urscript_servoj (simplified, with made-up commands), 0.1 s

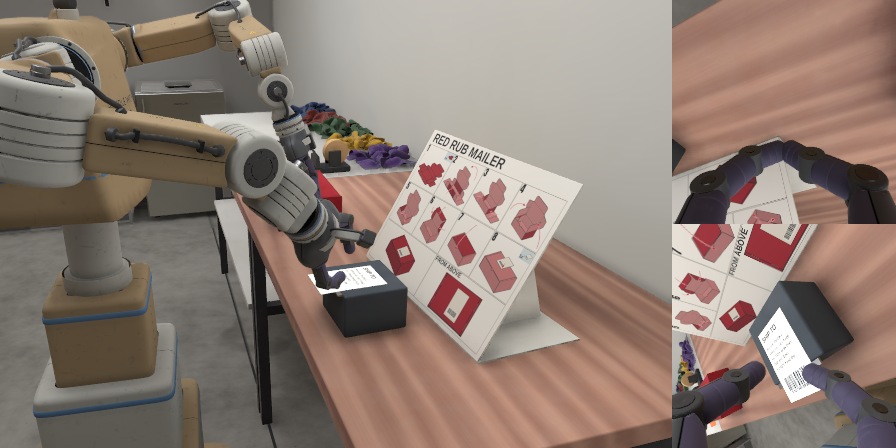R joints 107 84 -122 112 -30 15 -108, 418 -343 143, 47 58 -66, -44 -50 -75, 29, tips 0 -23 146, 0 22 147. L joints 105 -3 -107 86 -67 -4 73, 448 13 126, 33 -10 -94, 30 95 0, 0, tips 0 5 141, 0 -5 143. Torso joints 540. Base. Camera 226 -1121 502, 21 91 -35, 97 -22 0
right: servoj([1.8707, 1.4660, -2.1259, 1.9510, -0.5255, 0.2599, -1.8874])
right: rq_move(197)
right: set_thumb([0.000, -0.023, 0.146])
right: set_index([0.000, 0.022, 0.147])
left: servoj([1.8241, -0.0593, -1.8672, 1.5001, -1.1709, -0.0746, 1.2698])
left: rq_move(255)
left: set_thumb([0.000, 0.005, 0.141])
left: set_index([0.000, -0.005, 0.143])
set_torso([0.540])
set_base([0.000, 0.000, 0.0000])

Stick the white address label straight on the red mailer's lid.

right: servoj([1.8697, 1.4686, -2.1248, 1.9437, -0.5261, 0.2635, -1.9241])
right: set_index([0.000, 0.023, 0.147])
left: servoj([1.8241, -0.0585, -1.8672, 1.5010, -1.1710, -0.0748, 1.2700])
left: set_thumb([0.000, -0.005, 0.135])
left: set_index([0.000, 0.013, 0.133])
